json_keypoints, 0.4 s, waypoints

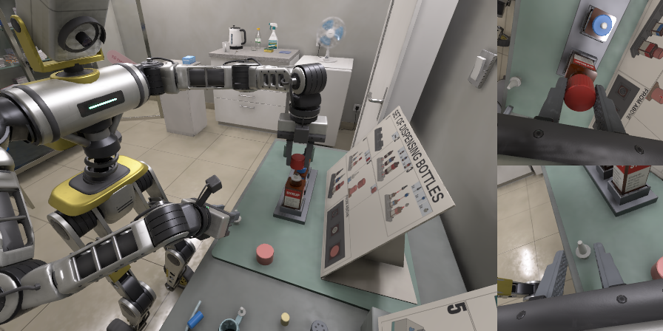R 444 20 81, 3 82 -57, 100 -4 0, 36. L 558 188 173, 0 1 -100, 96 28 1, 35. Camera 700 -344 525, -39 73 -56, 88 47 0
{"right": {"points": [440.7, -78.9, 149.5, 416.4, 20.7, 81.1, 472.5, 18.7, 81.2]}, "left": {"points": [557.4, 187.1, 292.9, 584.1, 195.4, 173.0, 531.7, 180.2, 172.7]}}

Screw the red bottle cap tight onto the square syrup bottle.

{"right": {"points": [440.1, -78.4, 149.5, 416.5, 21.4, 81.1, 472.5, 18.9, 81.1]}, "left": {"points": [563.6, 175.9, 284.9, 573.6, 179.7, 164.9, 555.2, 172.0, 164.8]}}
